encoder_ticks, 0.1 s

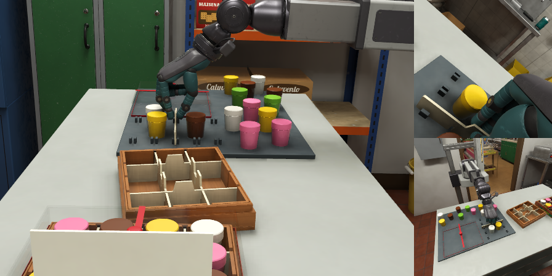R joints 4 91 118 2 -54 -4, 758 -23 934, 0 0 -100, 100 -1 0, 3, tips 15 40 121, 24 58 122, 6 56 123, -9 31 77, -18 32 69. Torso joints 621. Base. Camera 753 1011 1240, -6 -94 -33, -100 5 3
2089,3086,118,2075,1431,2005,3,15,40,121,24,58,122,6,56,123,-9,31,77,-18,32,69,621,0,0,2048

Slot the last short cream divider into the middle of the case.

2089,3086,118,2074,1431,2006,5,16,39,122,24,57,122,6,57,123,-9,31,78,-18,32,71,621,0,0,2048
